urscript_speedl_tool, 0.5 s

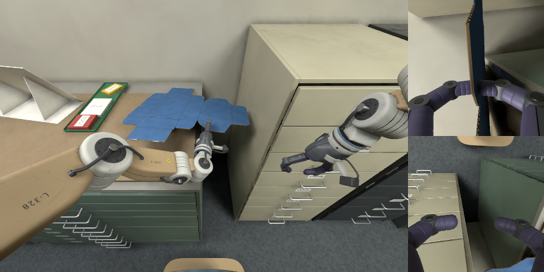R 262 406 247, -21 97 12, -98 -21 0, 42, tips 0 -30 130, 0 29 131. L 21 463 507, 15 12 98, -8 99 -11, 0, tips 0 8 128, 0 -7 130. Base. Head 0 46. Camera 552, 0 72 69, 100 0 0

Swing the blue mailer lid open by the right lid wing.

speedl(in_tool([0.000, 0.000, 0.000, 0.00, 0.00, 0.00]), a=5) # right
rq_move(170) # right
set_thumb([0.000, 0.000, 0.000]) # right
set_index([0.000, 0.000, 0.000]) # right
speedl(in_tool([-0.026, -0.150, -0.029, 0.63, 0.05, 0.22]), a=5) # left
rq_move(255) # left
set_thumb([0.000, 0.000, 0.000]) # left
set_index([0.000, 0.004, -0.004]) # left
set_base([0.000, 0.000, 0.000])
set_head([0.00, 0.00])
